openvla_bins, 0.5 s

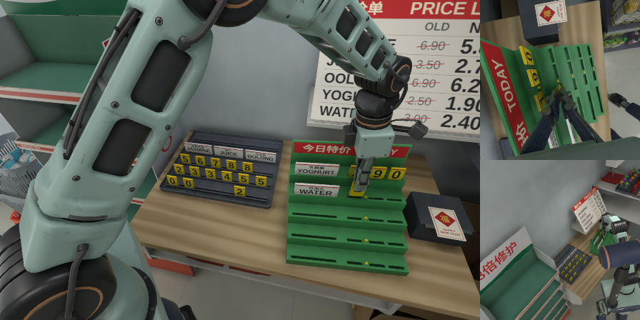R 294 54 629, 18 73 66, -13 68 -72, 5. Base. Camera 658, -5 -73 -68

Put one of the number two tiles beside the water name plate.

128 131 131 128 128 128 0 128 128 128
